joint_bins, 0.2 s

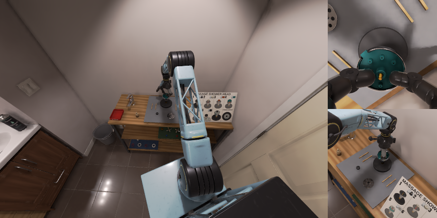R joints 13 53 0 73 -1 56 -33, 849 -189 147, -4 0 -100, 94 34 -4, 21, tips 0 -23 158, 30 115 165, 0 21 160, -30 115 165. Torso joints 577. Camera 14 173 908, 63 -25 -73, -37 -93 0

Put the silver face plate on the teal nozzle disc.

128 124 128 128 128 132 127 46 128 124 128 128 130 127 128 131 128 128 130 127 128
